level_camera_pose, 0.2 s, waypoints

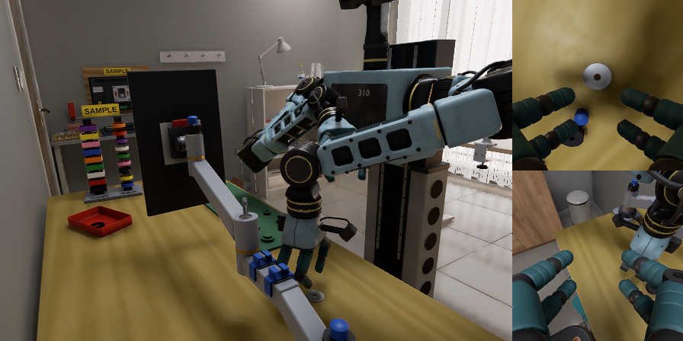R 179 194 666, 5 56 -83, -100 0 -6, 48, tips 19 -32 131, 19 32 131, -19 32 131, -19 -32 131. L 74 369 548, 0 100 0, -51 0 -86, 39, tips 19 27 112, 19 -27 112, -19 -27 112, -19 27 112. Base. Camera 1180, -1 27 96, 100 4 0
R545549416505556417400500494048t500500500i500500500m500500500r500500500 L519592387500600500449500414039t500500500i500500500m500500500r500500500 B500500500

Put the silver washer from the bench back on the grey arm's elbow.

R545549416505556417400500494049 L519593387500600500449500414038
